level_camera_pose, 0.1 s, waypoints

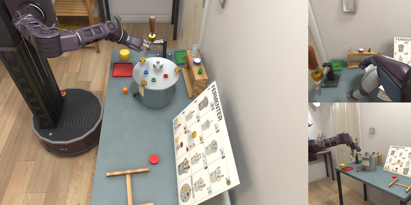R -58 754 1000, 25 81 54, 93 -4 -37, 68, tips 13 -1 104, 20 80 105, 5 80 105, -8 34 55, -18 33 50. Base. Camera 1722, 1 76 65, 100 -1 0
R486688500525581554593496463068t500500500i500500500m500500500r500500500l500500500 B500500500

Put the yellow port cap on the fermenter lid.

R476696516510590541598498480067l501500499
